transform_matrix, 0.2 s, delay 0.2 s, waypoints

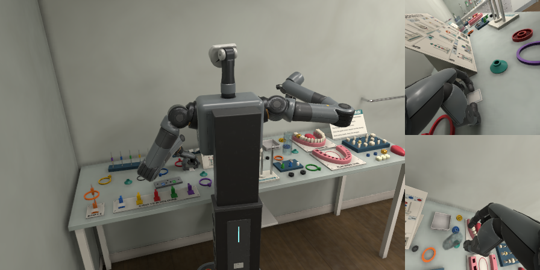R 419 -431 1182, 0 1 -100, 95 -32 0, 17, tips 17 23 124, 26 69 125, 6 44 75, -13 40 67. L 385 170 849, -5 -4 -100, -35 94 -2, 14, tips 18 -25 107, 26 -66 109, 6 -44 66, -13 -41 58. Base. Camera -1190 234 1754, 91 -8 -40, -11 -99 -4
right matrix: 0.322 0.947 0.003 0.419 0.947 -0.322 0.012 -0.431 0.012 -0.001 -1.000 1.182; gripper: 0.017; thumb: 0.017 0.023 0.124; index: 0.026 0.069 0.125; middle: 0.006 0.044 0.075; ring: -0.013 0.040 0.067
left matrix: -0.936 -0.348 -0.055 0.385 -0.346 0.937 -0.043 0.170 0.066 -0.021 -0.998 0.849; gripper: 0.014; thumb: 0.018 -0.025 0.107; index: 0.026 -0.066 0.109; middle: 0.006 -0.044 0.066; ring: -0.013 -0.041 0.058
base: 0.000 0.000 0.000

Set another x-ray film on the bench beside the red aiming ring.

right matrix: 0.322 0.947 0.002 0.419 0.946 -0.322 0.025 -0.431 0.024 -0.006 -1.000 1.182; gripper: 0.016; index: 0.026 0.068 0.125; ring: -0.013 0.040 0.066
left gripper: 0.024; thumb: 0.018 -0.019 0.108; index: 0.027 -0.073 0.108; middle: 0.006 -0.044 0.074; ring: -0.013 -0.040 0.066
